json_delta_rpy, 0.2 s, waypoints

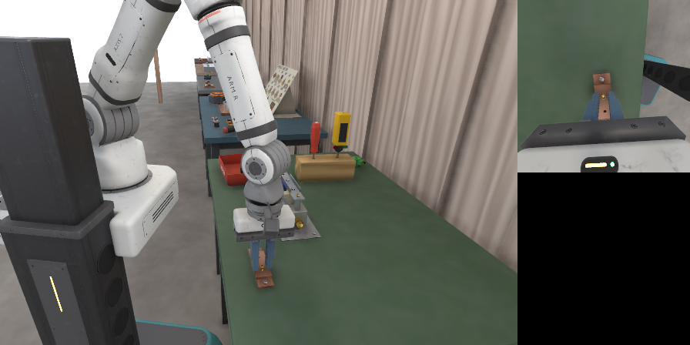R -108 -390 880, 0 1 -100, -32 95 1, 16. Base. Camera -617 -439 1310, 91 11 -41, 12 -99 2

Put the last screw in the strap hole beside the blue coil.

{"arm": {"position": {"x": -0.2, "y": -0.3, "z": -1.9}, "grip": 0.00}, "base": {"forward": 0.2, "left": 0.0, "turn_left": 0.0}}
